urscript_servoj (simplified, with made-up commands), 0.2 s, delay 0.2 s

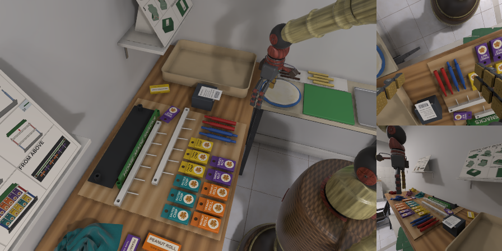R joints 24 0 26 106 0 47 -24, 461 -191 1063, 0 0 -100, 0 100 0, 132. Torso joints 256. Base. Camera 230 659 1832, 38 -53 -76, -80 -60 2
servoj([0.4181, 0.0054, 0.4546, 1.8587, -0.0010, 0.8225, -0.4177])
rq_move(0)
set_torso([0.256])
set_base([0.000, 0.000, 0.0000])

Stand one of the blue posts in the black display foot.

servoj([0.4194, 0.0012, 0.4547, 1.8626, 0.0005, 0.8220, -0.4198])
set_base([0.078, -0.046, 0.1762])
